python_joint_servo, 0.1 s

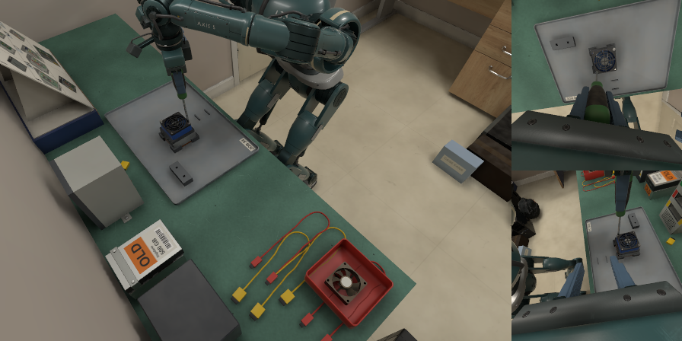R joints 112 52 -89 107 -46 66 -36, 415 -80 231, 0 71 -71, 100 0 1, 48. L joints 122 17 -102 73 119 -97 31, 497 72 221, 1 0 -100, -39 -92 0, 29. Torso joints 248. Base. Camera 774 722 778, -37 -44 -82, -76 65 -1
right.servo_j([1.957, 0.908, -1.552, 1.863, -0.809, 1.144, -0.625])
right.gripper.move(0.048)
left.servo_j([2.129, 0.301, -1.779, 1.266, 2.083, -1.695, 0.544])
left.gripper.move(0.029)
torso.move(0.248)
base.move(0.000, 0.000, 0.000)

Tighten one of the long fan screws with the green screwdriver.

right.servo_j([1.957, 0.907, -1.551, 1.862, -0.808, 1.145, -0.625])
left.servo_j([2.086, 0.309, -1.714, 1.265, 2.034, -1.727, 0.036])
left.gripper.move(0.000)
